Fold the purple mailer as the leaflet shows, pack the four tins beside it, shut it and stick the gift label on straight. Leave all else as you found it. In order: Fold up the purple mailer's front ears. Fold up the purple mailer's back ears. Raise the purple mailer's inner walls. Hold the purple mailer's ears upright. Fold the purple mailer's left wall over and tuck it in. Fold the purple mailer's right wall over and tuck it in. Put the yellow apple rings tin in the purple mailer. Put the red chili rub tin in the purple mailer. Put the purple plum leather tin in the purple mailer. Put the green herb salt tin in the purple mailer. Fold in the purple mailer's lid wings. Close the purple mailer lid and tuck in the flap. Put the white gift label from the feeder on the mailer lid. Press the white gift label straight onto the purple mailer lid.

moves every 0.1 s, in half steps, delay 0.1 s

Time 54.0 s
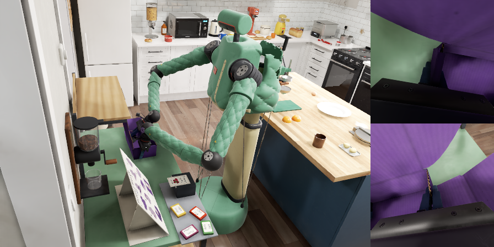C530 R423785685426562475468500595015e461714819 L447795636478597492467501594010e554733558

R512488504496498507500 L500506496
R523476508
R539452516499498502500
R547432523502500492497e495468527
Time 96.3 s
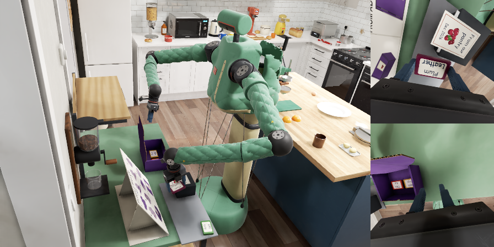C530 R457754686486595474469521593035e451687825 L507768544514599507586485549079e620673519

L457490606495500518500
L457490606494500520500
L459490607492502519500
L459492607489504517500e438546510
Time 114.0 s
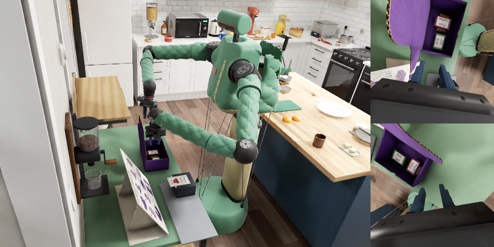C530 R454746680497596471411511544035e446674820 L472741599494597523596499527036e585690524

R495484493502462505500 L451498485
R498484492502462505500 L475498496
R499482493502462505500
R501482494502462505500
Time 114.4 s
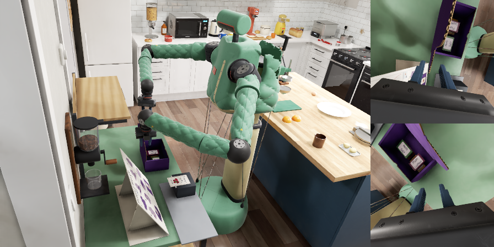C530 R453744678502596472402508518035e444671818 L460740594495597525596498527036e578692526

R499482493502460505500
R494484490502462505500e487484473 L501498503
R484486483502462505500e484480466
R467490464500468504500
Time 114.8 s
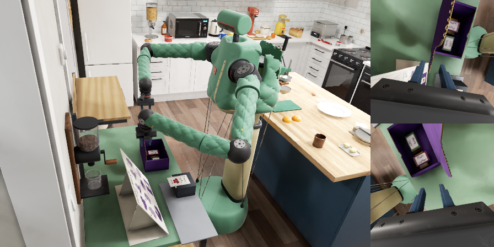C530 R453741676506596474401504491035e442668815 L461740594494597525596499527036e578692526

R455496449501476503500
R455498449
R468500463499496502500
R483498482
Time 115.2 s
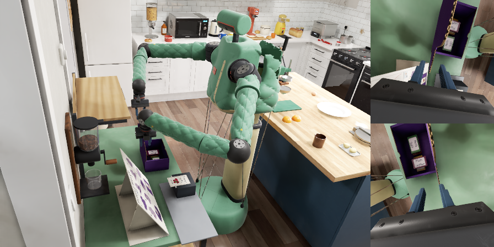C530 R444740666509597476404502473035e439666804 L460740594494597525596499527036e578692526

hold
hold
hold
hold
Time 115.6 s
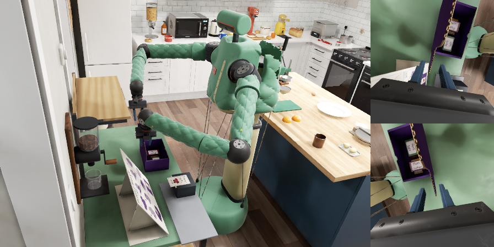C530 R442740664508597475404501473035e438667802 L461740595494597525596499527036e578692526

hold
hold
R502498501
R502498501
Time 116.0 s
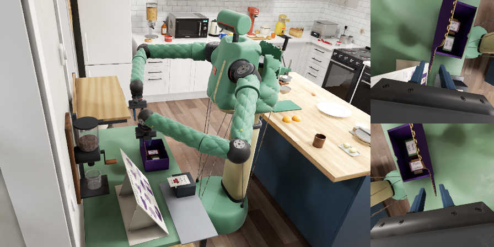C530 R442740663508597475404501473035e438667802 L461740594494597525596499527036e578692526

hold
hold
R502508501500500500496 L502508505500500500495
R501520498500500500486 L500520509500500500485
R500534496 L498534512
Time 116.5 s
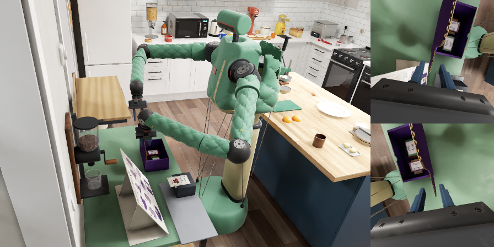C530 R442741663508597475404501473035e438667802 L461740595494597525596499527036e578692526

R498540495500500500493e498522478 L497540514499500502493
R500534496 L497534514
R502518496 L500520509
R504506500 L502506505
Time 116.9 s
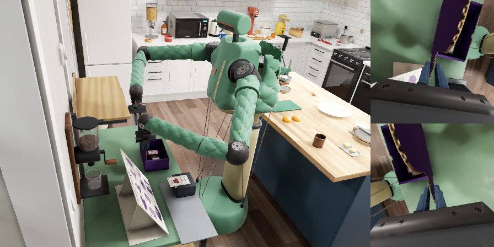C530 R441748662508597476404502473014e438670799 L460748597494597525596499527014e578695528

R504500502
hold
R501498503500500500486 L501496503500500500486
hold
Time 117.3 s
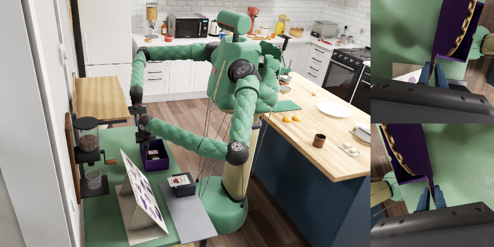C530 R442750661508597476404501473014e438671799 L460749597494597525596499527014e578696528

hold
hold
hold
hold
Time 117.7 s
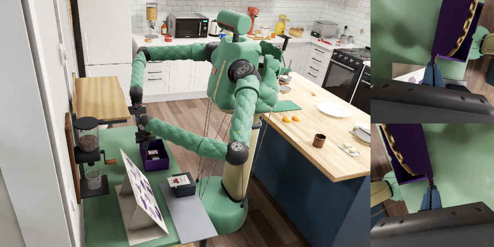C530 R442750661508597476404502473002e438671799 L460750597494597525596499527002e577696528

hold
hold
R503496504 L501496503
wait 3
R504496505499506502500 L505494503499494502500
R509496505498514504500 L509496505498486504500
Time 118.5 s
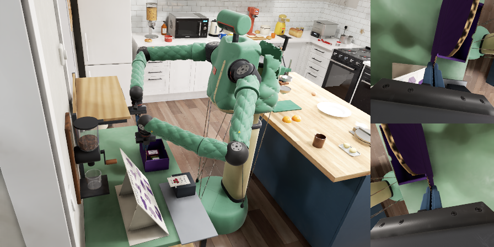C530 R442750661508597476404501473002e438671799 L460749597494597525596499527002e577696528

R513498505497522505500 L512496507498476508500
R518498505496530507500 L519496508498468508500
R521498507495536509500 L519498510499464511500
R522500505495538509500 L519498510499464511500
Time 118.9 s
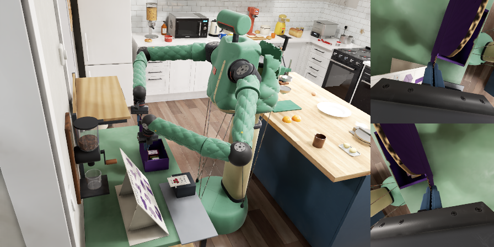C530 R443750662502597474401498484002e438672801 L461749598488597523592502538002e582696527

R520500504495538509500e501516494 L518500512500464509500
R519500503494538508500e501516489 L517500511502462510500
R519500503494538506500 L517500511502462510500
R518500500494538506500 L517500511502462510500
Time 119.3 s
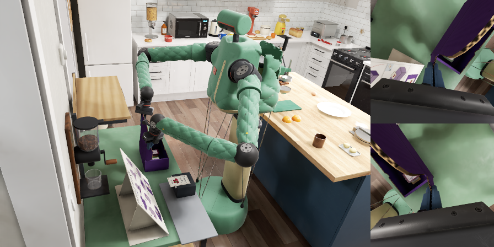C530 R448750663487595472401491514002e439675801 L466750600474595518577509563002e589696526

R520502501493538505500 L516500513502462508500
R518502500493538505500 L514502512504462509500
R518502500493536505500 L513502514504462509500e507512504
R516502500493536505500 L513502514504464509500
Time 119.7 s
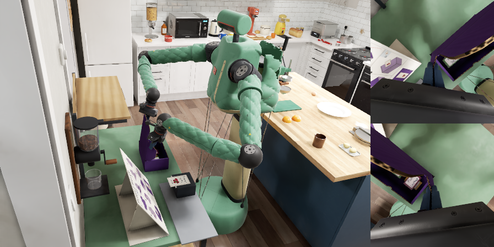C530 R451751662475593472409488541002e440680800 L468750602464593511556512582002e593698526

R516502500494536503500 L511502513505464507500
R516502500492538502500e502530474 L511502513505464507500
R513500498492538502500 L509500514505462507500
R511500497492538502500 L507500513506464506500
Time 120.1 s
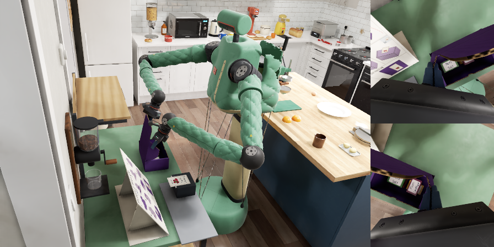C530 R454751662465590475424488564002e441687796 L471751604457590503532512594002e596701527

R511500497493538501500 L507502513509462505500
R509500496493538501500 L505502512509462505500
R509500496491538500500e506532472 L504500514509462505500
R507500495491538500500e507532470 L504500514507464504500
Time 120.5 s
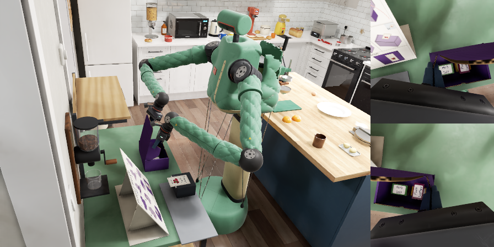C530 R456752660458588479443492582002e442694791 L471752606453588496506508600002e595706529

R507500495491538500500e507532470 L504500514509462505500
R508498493491538500500e509534466 L504500514508462506500
R509500496489538503500e510534469 L504500514507464508500
R511502497489534508500 L507504513507468513500
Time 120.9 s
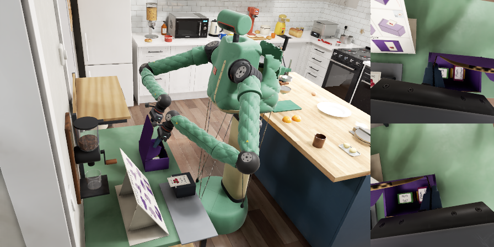C530 R458752658454587485467499594002e444700786 L472752608452587488479502598002e593713533

R519510503490522519500 L516510513502478522500
R527516510491508529500 L526516511495490531500
R530522511490502536500 L531522510490498536500
R530524511489502537500e509522482 L530526507489500537500
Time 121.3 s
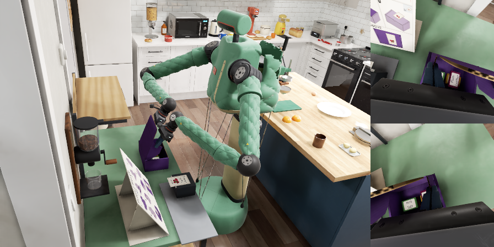C530 R461754658441580486482504598002e446707782 L474754610442579481464496593002e598718536

R527526510492500536500e507518479 L527528505490500536500
R522526509492500536500e507518479 L524528506490502536500
R519528510494498537500 L522530505488502535500e550516513
R518530512494498537500 L522532505486504535500e549518515
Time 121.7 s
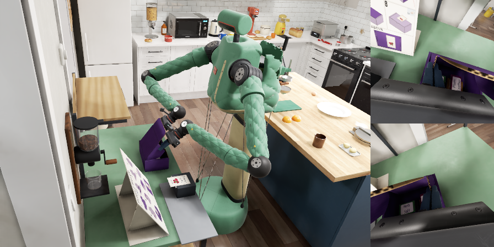C530 R466760659423561481480506598002e448711778 L479759612424560476466494594002e611721537

R517530511495496538500 L520532504484504534500e544522519
R515530510495496538500 L519534503484504534500e541526522
R511530508495496538500e521538486 L515534501485504533500
R510532510495498536500e532554499 L512536502486502531500
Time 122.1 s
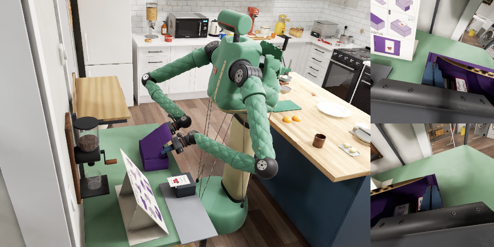C530 R469766661410537476476504597002e449714773 L483766612410536474470496595002e621725541

R509524509495500527500e531548505 L510526503490500524500
R505516507497500519500e523536508 L508518502494500515500
R503500504500500504500e517524516 L503504499497500501500
R498488504502500492500e510514524 L500492500501500489500
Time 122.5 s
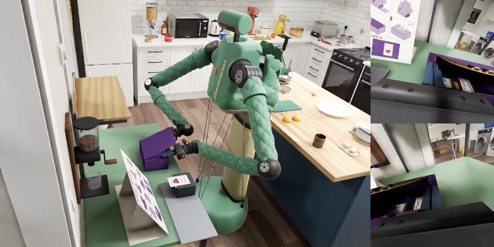C530 R471772661405518474474501596002e455723773 L485771613405516474473498596002e626730545

R495474502507500479500 L496478498504500475500
R492468502511498470500 L495472497506500467500
R488464501512498465500 L491468495508500464500
R487464500512500465500e484472521 L488468496508500464500
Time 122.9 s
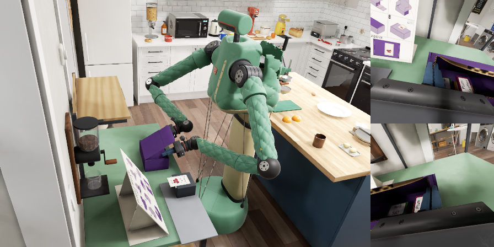C530 R470769661408528474473500596002e455723779 L484768612407527474473500596002e623726541

R488470501508500472500 L490472497506502472500
R493476501505500482514 L495480497504502480514
R498486504503500490500
L502494501
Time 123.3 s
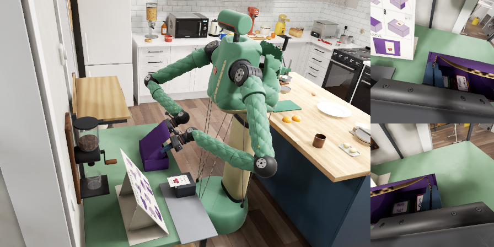C530 R468763661417551476472499596002e453719782 L482762611416550477474501597002e617720537

hold
hold
hold
hold
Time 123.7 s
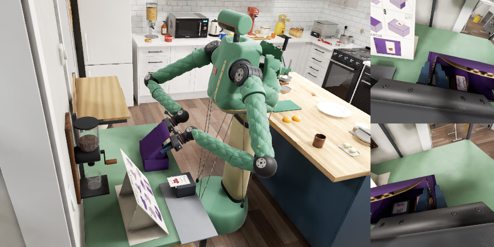C530 R468762661418552477472499596016e453719783 L482762611417551477474501597016e617720537

R515488506 L517488507
R529476513 L534480509498500499496
R538458536e496492512 L553478494
R536446555501498503503e490478531 L562484472501500498491
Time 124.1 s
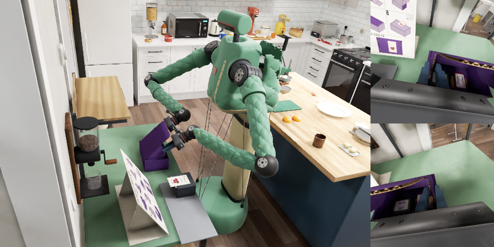C530 R471760663418552477472499596016e453720783 L486760612417551477474502597012e619718536

R522448557500488509500e485460549 L553504442502498496500
R509458543499478515500e483450557 L536524419504498493495
R497476523497472519500e483448550 L505526426505498482500
R494486506499468520500 L481512442509498471500
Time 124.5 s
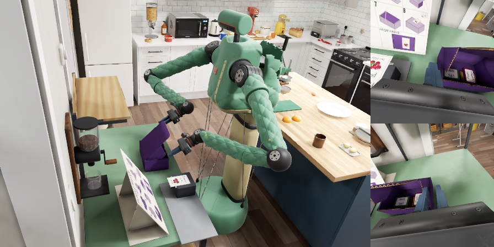C530 R475750672417546468462497592019e451713792 L496762599420555477473501596000e628704530

R495490497499466520500 L463496471510500464500
R497490496499468520504e488454532 L458488489511500463500
R499490497499468520500e489454530 L460484499511500463500
R500488496498466521500e489452530 L460482499511500463500
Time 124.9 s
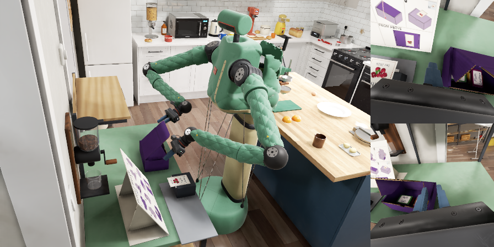C530 R474749672421534449443491582023e448704799 L488762593435574482473500596000e622698527

R500490496498466521500e490454531 L460484499509500462500
R502490496499468520503e493454530 L461484502509500462500e411518505
R502490496499468520500e493454530 L461482502512500461500
R501490498497468519500e495454531 L459482501511500463500
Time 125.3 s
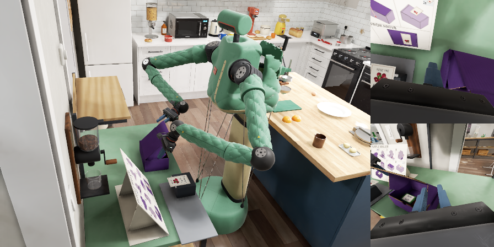C530 R474747670431522431428482567026e446695806 L479760592457590488473501596000e608701527

R501490498496466520500 L456484511511500463500
R504490497499466520504e507472542 L453486525508500464500
R503490499499468520500e517490552 L451492553507500470500
R504490500499468520500e522498557 L451498580506500476500
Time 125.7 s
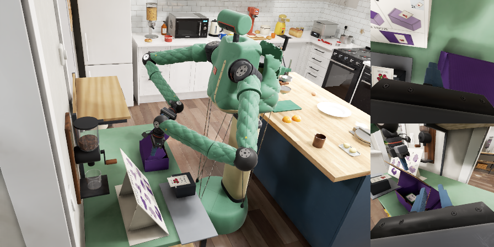C530 R474745669447513416417472549030e446687813 L470757595482598495474500596000e589705530

R504492500498466521500 L455506598504500484500
R504490500498466521503 L459510603501500489500
R503490499497466519500 L460514605502500492500
R507492499497468519500e507482526 L459512603501498494500
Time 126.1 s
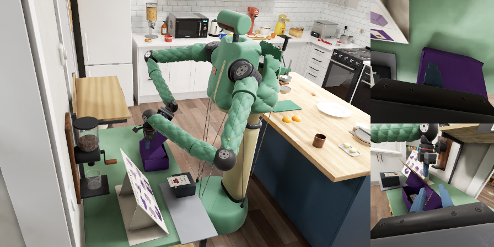C530 R474744669466505406413460529033e449685823 L460759615493600497474501596000e567715540

R505492498498468521500e505482521 L460514605501500494500
R504492500498468521503 L459514603501500494500
R504492500499466520500 L463526596504500493500
R506494501499466520500 L468538581503500495500
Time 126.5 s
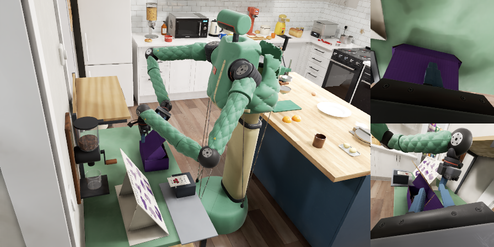C530 R475743669488500401415448510036e451681827 L451763636498600499473501596000e549723553

R505494498499468520500 L483544545e468522539
R508492498499468520504e480460478 L496540516500500500500
R508492498500468521500e481462476 L504524497
R509494500499470520500e481466472
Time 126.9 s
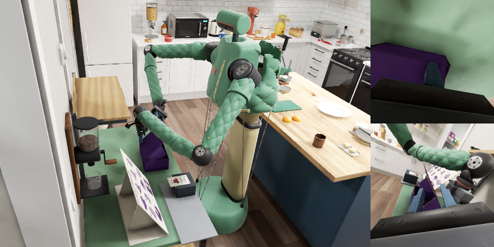C530 R475742669511499401423437492040e448674826 L447772644501600499473501596000e542728562

R506496501499476515500e478464468
R504496500499482511500 L502496501
hold
hold
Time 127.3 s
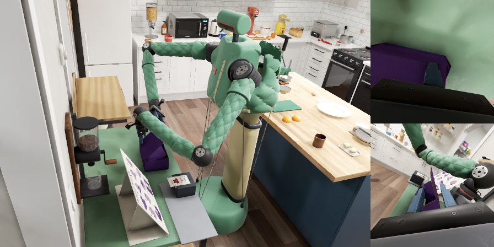C530 R476742669526500404432429482040e446667823 L448772644500600499473501596000e542729562

hold
hold
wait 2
R503496495 L503498495
hold
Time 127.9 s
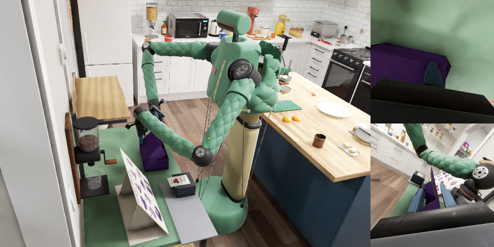C530 R476742669527500404432429481040e445666822 L448772644500600499473501596000e543729562

R505498496 L504498497
hold
hold
R506496489500500500497
